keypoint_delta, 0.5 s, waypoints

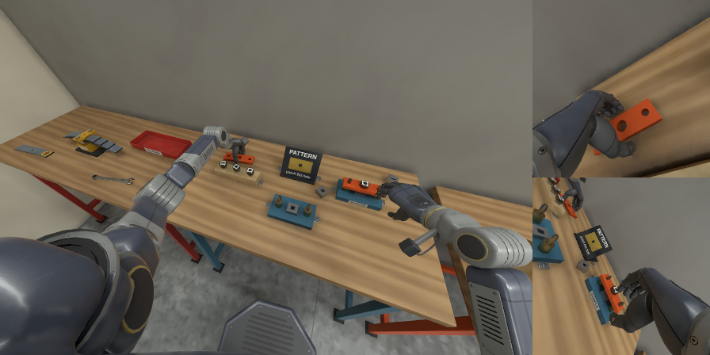R 363 462 292, 15 90 40, -32 -34 89, 42, tips 15 18 124, 21 75 126, 4 76 125, -12 76 122, -27 78 109. L -132 604 659, 9 100 -2, -23 0 -97, 64, tips 15 -7 124, 21 -86 126, 4 -86 125, -13 -87 121, -28 -89 109. Base. Camera 619, 0 75 66, 100 0 0

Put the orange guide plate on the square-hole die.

R500500500t500500500i500500500m500500500r500500500l500499500 L500500500507500527494500474t500485500i500515500m500514500r500515500l500515500 B500500500
